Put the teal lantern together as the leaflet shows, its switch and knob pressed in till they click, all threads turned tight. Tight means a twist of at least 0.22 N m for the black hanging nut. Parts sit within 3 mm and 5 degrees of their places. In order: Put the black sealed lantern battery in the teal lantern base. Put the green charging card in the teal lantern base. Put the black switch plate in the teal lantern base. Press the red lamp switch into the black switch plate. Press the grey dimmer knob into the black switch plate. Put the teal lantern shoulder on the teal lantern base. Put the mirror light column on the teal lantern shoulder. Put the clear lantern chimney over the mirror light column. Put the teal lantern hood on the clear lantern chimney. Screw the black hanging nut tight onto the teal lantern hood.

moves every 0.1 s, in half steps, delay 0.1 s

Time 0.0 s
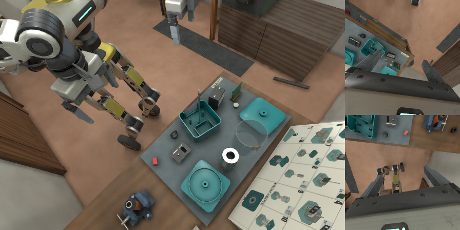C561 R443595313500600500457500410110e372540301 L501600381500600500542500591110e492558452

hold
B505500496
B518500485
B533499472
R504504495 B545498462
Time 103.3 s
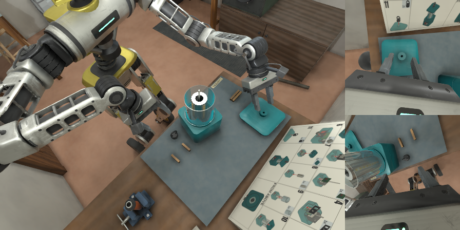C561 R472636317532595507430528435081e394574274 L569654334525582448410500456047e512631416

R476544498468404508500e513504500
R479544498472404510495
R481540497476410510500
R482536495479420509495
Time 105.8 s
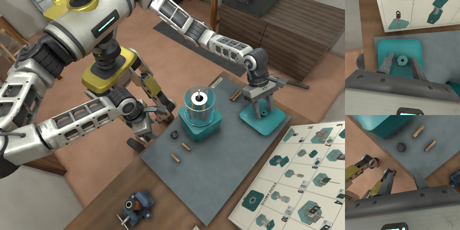C561 R465650316516599503522500402051e399576274 L571663331525582448410500456047e512629415

L500500500500500500460
L500500500500500500465
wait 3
L500496500
L500490500
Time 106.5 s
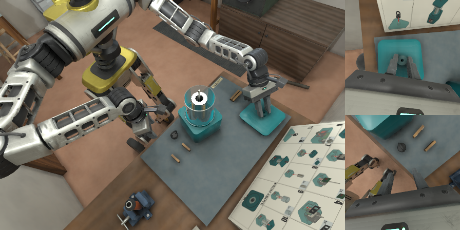C561 R465650316516599503522500402051e399576274 L571662331525582448410500456024e512629415

L500478500
L497468501
L489454503496502498500
L481438506494502499500
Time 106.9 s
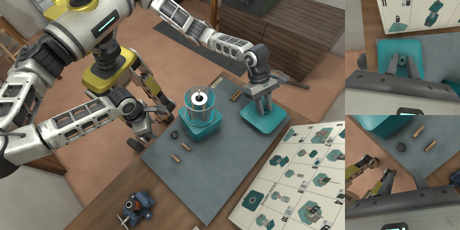C561 R465650316516599503522500402051e399576274 L570656331525581447410500457024e513629416

L470424509492502498500
L463412510490504497500e505504516
L459408510489506499500e503502511
L457406509489506499500
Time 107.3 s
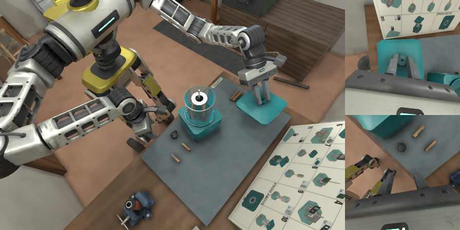C561 R465650316516599503522500402051e399576274 L562637333525577441409499459024e514629419

L456404506490508497500
L452404504490508497500
L447408501491510500500
L443412497495510502500e509476475
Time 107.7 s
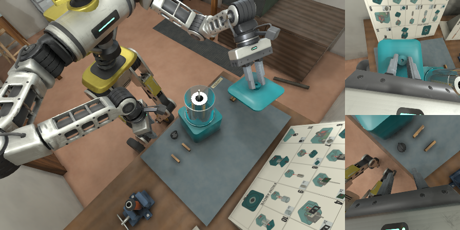C561 R465650316516599503522500402051e399576274 L550614335522571434406497466024e517625419

L435418490497512501500e508470468
L426428486502512501500e518456480
L418444484506510501500e527442492
L412460483511506501500e527436492
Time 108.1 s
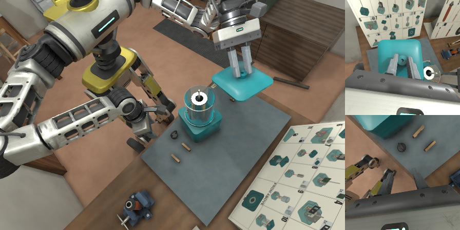C561 R465650316516599503522500402051e399576274 L535601332517573433404498473024e521616415

L405476479512504502500e523434487
L405488479514502503500e517432482
L417500485514500503500e509442480
L433506489512500502500e506450485
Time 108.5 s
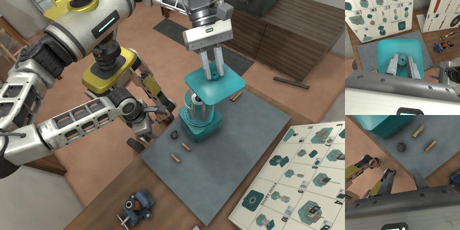C561 R465650316516599503522500402051e399576274 L515598328515580441404499474024e524602411

L456514493e505470496
L480518496503498499500e501490498
L494514499e501502503
L498508499
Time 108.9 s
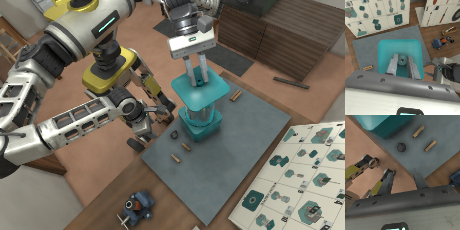C561 R465650316516599503522500402051e399576274 L509601327516581444404500473024e525598410

L500506500
hold
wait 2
L500500500
L500504500502500501500
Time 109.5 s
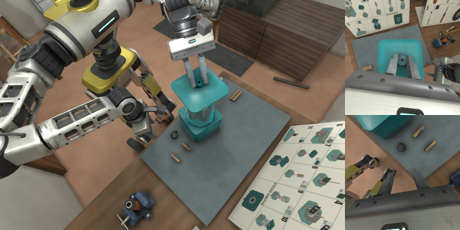C561 R465650316516599503522500402051e399576274 L509602327516582444404500473024e525599411

L500508500
L500510500
L502510501
L500510500
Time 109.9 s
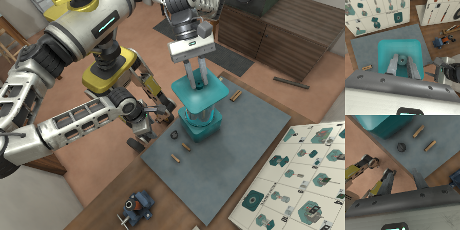C561 R465650316516599503522500402051e399576274 L509604327516582445404500473024e525600411

L500510500
L500510500
L500510500
L500510500
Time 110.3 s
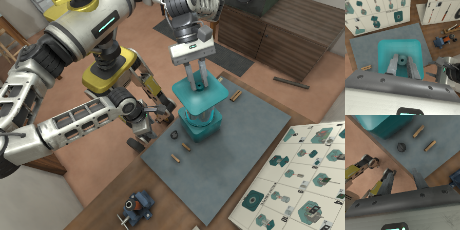C561 R465650316516599503522500402051e399576274 L509606327516582445404500473024e525601412

L500510500
L500510500
L500510500
L500510500
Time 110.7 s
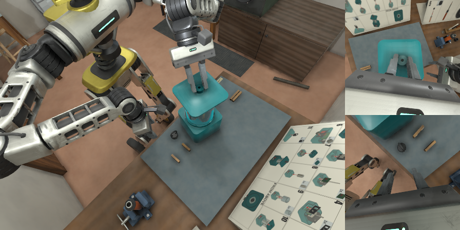C561 R465650316516599503522500402051e399576274 L509608327516582445404500473024e525603412

L500510500
L500510500
L500510500
L500510500
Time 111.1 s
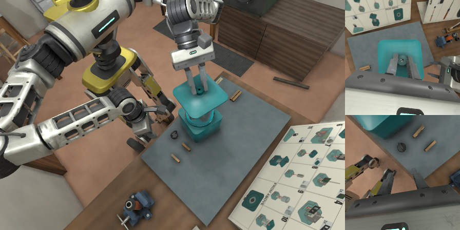C561 R465650316516599503522500402051e399576274 L509611327516582445404500473024e525604413

L500510500
L499510502
L499508502
L500508500
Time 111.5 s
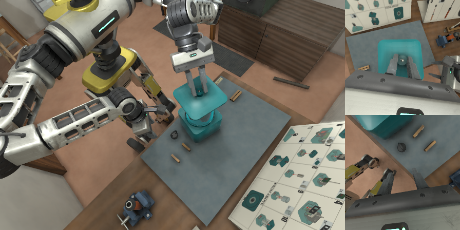C561 R465650316516599503522500402051e399576274 L509613327516582445404500473024e525605414

L500506500
hold
L500502500
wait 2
L500502500500500500512
hold
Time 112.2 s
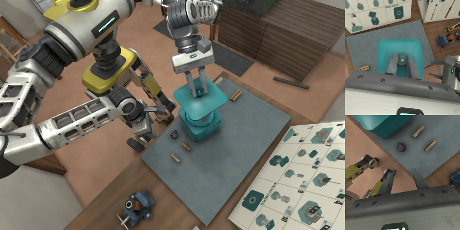C561 R465650316516599503522500402051e399576274 L509614327516582445404500473029e525606414

hold
hold
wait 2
R509504500 L500498500
R520508501 L498494504
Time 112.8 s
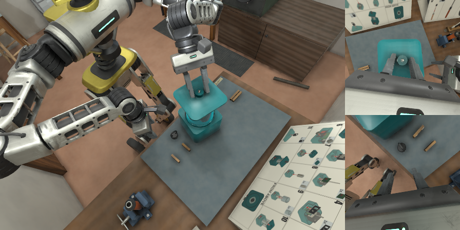C561 R465650316516599503522500402051e400576274 L509614327516582445404500473036e525606414

R533516502 L498488508
R546522502 L498484512
R553524503 L501484519
R550524504 L506484531502500501512
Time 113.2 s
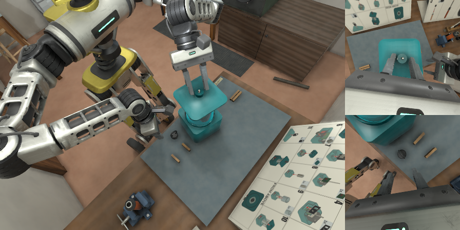C561 R474654316515599503522500402051e410578276 L509611329516582445404500473036e525604415

R538518502 L514488550
R524510502 L521492570500500500522
R512504502 L532498589
L538500599500500500505
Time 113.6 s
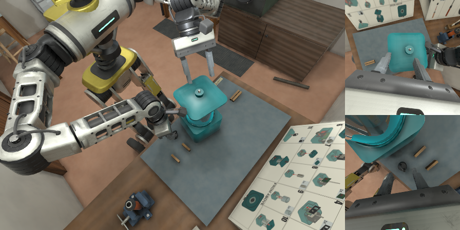C561 R481657317515599503522500402051e416580277 L513609342516582445404500473060e528605429

L539500602
L537500601
L536502594
L533502583
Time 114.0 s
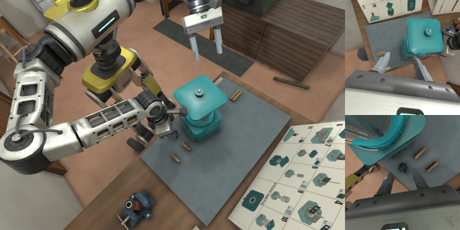C561 R481657317516599503522500402051e415580277 L521609364516582445404500473065e527606454

L524500561
L514500537e487500538
L507500517
hold
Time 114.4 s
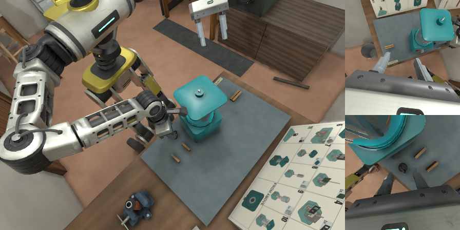C561 R481657317516599503522500402051e415580277 L525609376516582445404500473065e524605465

hold
hold
R500508500
R502516501500502500500
R504530502502504501500
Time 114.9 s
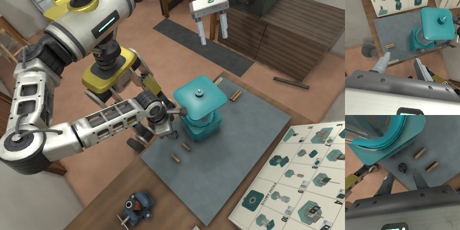C561 R481658317516599503522500402051e416581277 L526609376516582445404500473065e524605465

R504540500
R504544500500502500500
R504540502
R503528499
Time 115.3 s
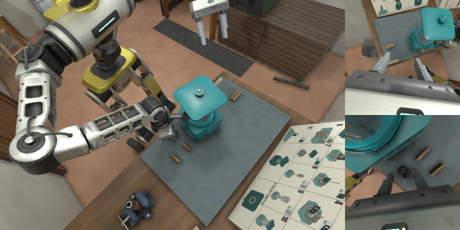C561 R482668317515599503520500402051e419586278 L526609376516582445404500473065e524605465

R502514501
R500504500
Re504492500
R500500500
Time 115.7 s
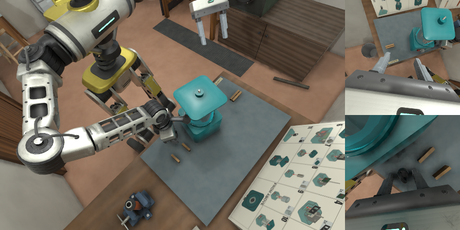C561 R482670317515599503520500402051e419586278 L526609376516582445404500473065e524605465

hold
R500500500500500500460
R500500500500500500460
R500500500500500500460
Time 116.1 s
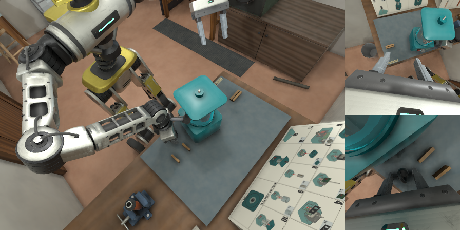C561 R482670317515599503520500402033e419586278 L526609376516582445404500473065e524605465

R500500500500500500490
R500500500500500500490
R500500500500500500490
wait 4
R500496500
R500490500
R498478499
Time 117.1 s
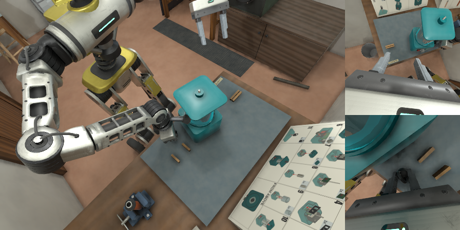C561 R482669317515599503520500402028e419585278 L526609376516582445404500473065e524605465

R496468500
R488452498500502500500
R479436498500504500500
R472418497500506500500
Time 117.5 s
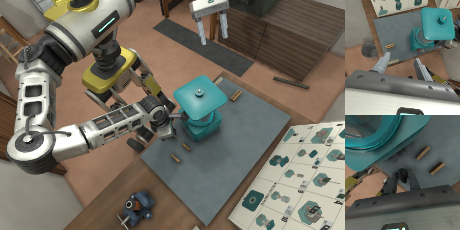C561 R480658317516599503518500402028e414580277 L526609376516582445404500473065e524605465

R470406497499508502500
R474398502499510502500
R481396506502510501500e471452503
R494396508502512501500e486450509
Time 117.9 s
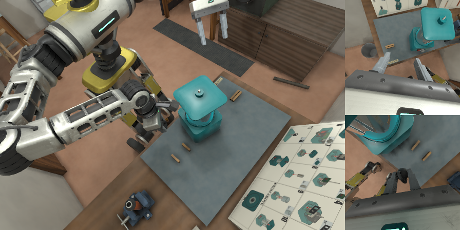C561 R474636317516599502511500401028e406570276 L526609376516582445404500473065e524605465

R508396511499512502500e504450514
R526402519499512502500e525450520
R542408523500514500500e541452526
R560420523500514500500e556456532
